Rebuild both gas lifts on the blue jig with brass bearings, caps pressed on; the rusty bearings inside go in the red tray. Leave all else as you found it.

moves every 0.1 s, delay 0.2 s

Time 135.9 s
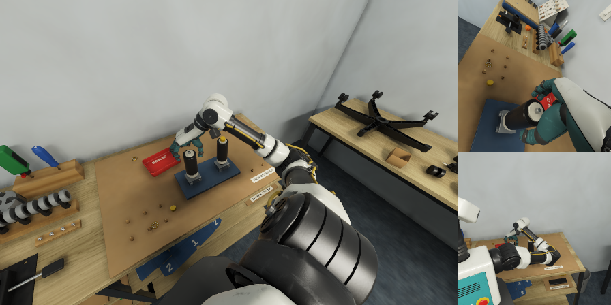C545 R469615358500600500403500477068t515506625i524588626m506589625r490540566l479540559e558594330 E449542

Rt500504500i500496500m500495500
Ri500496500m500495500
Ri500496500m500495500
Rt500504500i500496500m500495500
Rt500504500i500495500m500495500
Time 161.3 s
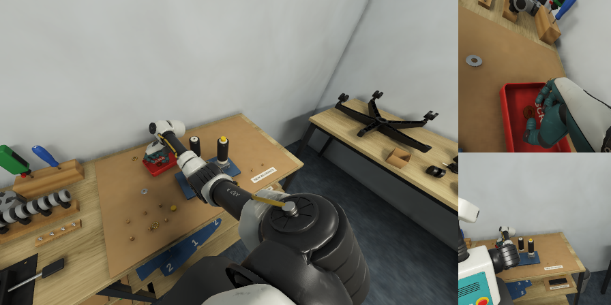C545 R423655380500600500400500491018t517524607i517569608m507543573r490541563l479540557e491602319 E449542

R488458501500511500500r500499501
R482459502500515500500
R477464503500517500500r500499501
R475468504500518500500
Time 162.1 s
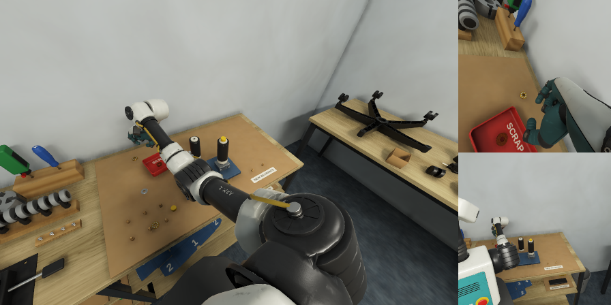C545 R411629383500600499403500525018t517524607i517569608m507544574r490540566l478539560e482596317 E449542

R485482502500506500500
R493491500500503500500
hold
hold
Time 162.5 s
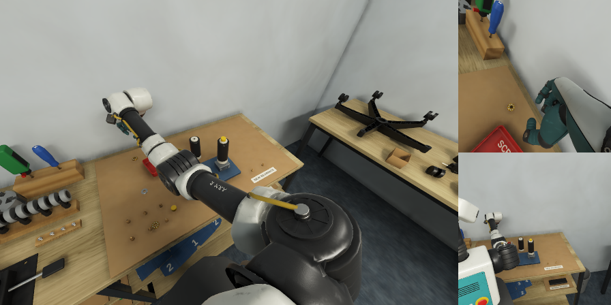C545 R402619385500600500409500542018t517524607i517569608m507544574r490540566l478539560e473586316 E449542

hold
R500499498
R500505498e499505501
R501515499500500499500e499516502
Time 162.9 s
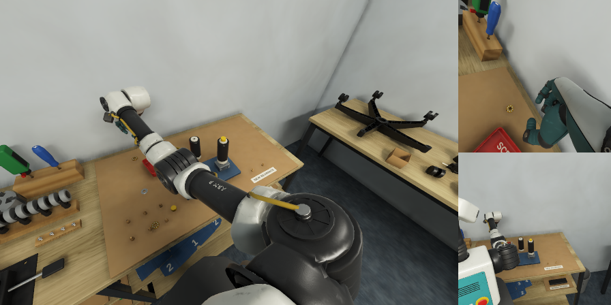C545 R401618385500600500410500543018t517524607i517569608m507544574r490540566l478539560e473585316 E449542

R501524499e498527503
R500527499e499532503
R500523499e499530502
R501519498e499528503
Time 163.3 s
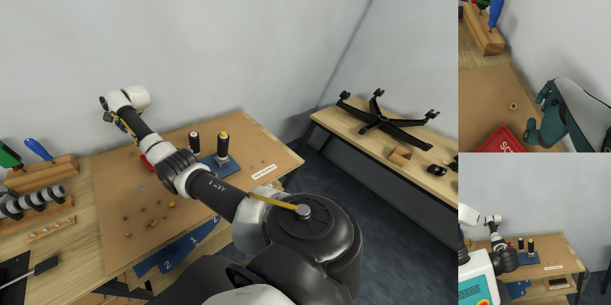C546 R403620384501600500410501543018t517524607i517569608m507544574r490540566l478539560e475585315 E449542

R501516498e498527503
R500515498e498527504
R500512498e497527504
R500505499e497521504
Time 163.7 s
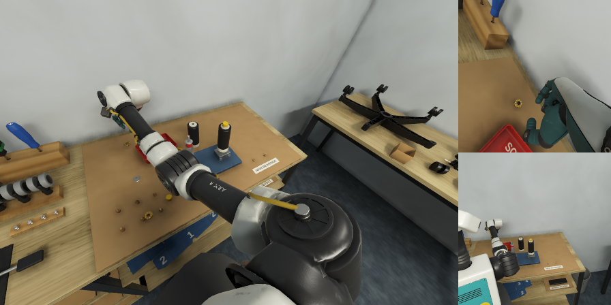C547 R407620381501600500410501543018t517524607i517569608m507544574r490540566l478539560e478589313 E449542

R501497499
hold
hold
R501501498500500500500
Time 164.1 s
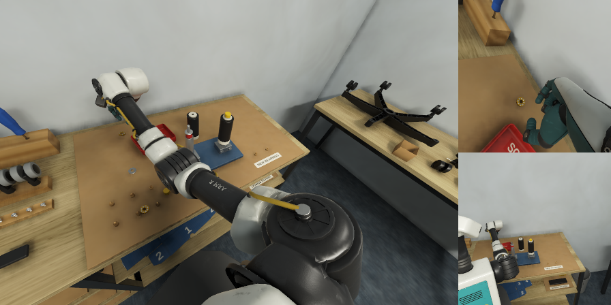C548 R411615379501600500410501543018t517524607i517569608m507544574r490540566l478539560e480591311 E449542

R500501499
R496503500500502500500
R489510501500506501500
R483518502500510501500
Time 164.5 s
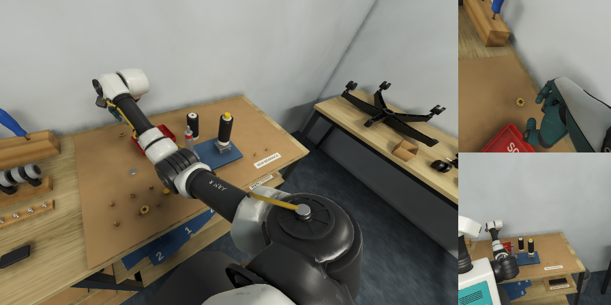C548 R410615379500600500410500544018t517524607i517569608m507544574r490540566l478539560e480591312 E449542

R480522503501512500500
R482521502501512500500
R489518501501509500500
R495513500500506500500
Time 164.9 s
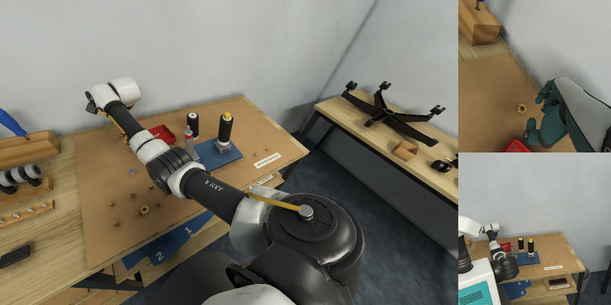C548 R403623381500600500417500556018t517524607i517569608m507544574r490540566l478539560e476588310 E449542

hold
hold
R501499498
hold
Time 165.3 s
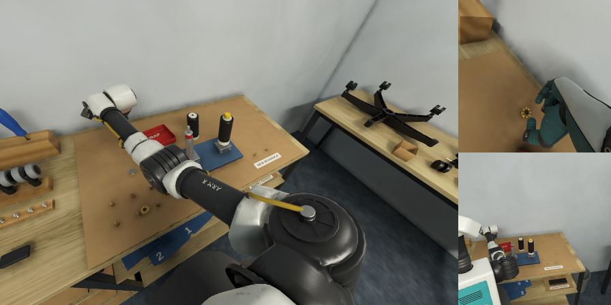C548 R401628381500600500422500562018t517524607i517569608m507544574r490540566l479539560e474585308 E449542

hold
R499510500
R497520502501500500500
R498521501
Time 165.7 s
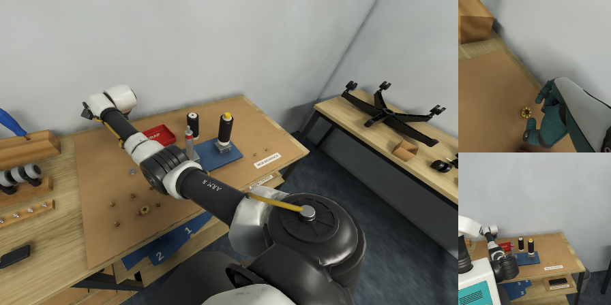C548 R401629382500600500422500562018t517524607i517569608m507544574r490540566l479539560e474586308 E449542

R499513499
R501506498
hold
hold
